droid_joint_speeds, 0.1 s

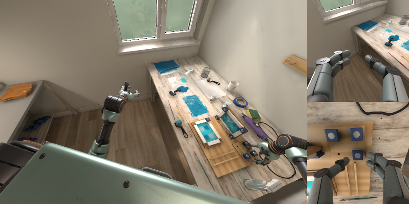R joints -1 50 80 51 -83 143, 403 -547 81, 0 0 -100, -87 -50 0, 40, tips 0 -29 146, 12 28 147, -12 28 147. L joints -5 8 128 0 -63 88, 559 271 295, 87 6 -49, -3 -98 -17, 34, tips 0 26 145, 12 -25 146, -12 -25 146. Torso joints 812. Base. Head 14 52. Camera 125 17 787, 60 15 -79, 24 -97 0

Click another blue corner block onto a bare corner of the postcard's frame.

[0.06, -0.27, -0.20, -0.30, 0.12, -0.11, 0.68, 0.000, 0.000, 0.000, 0.000, 0.000, 0.000, 0.000, 0.000, 0.000, 0.00, 0.00, -0.01, 0.00, 0.00, 0.00, 0.73, 0.000, 0.000, 0.000, 0.000, 0.000, 0.000, 0.000, 0.000, 0.000, 0.001, 0.000, 0.000, 0.00, 0.00, 0.00]
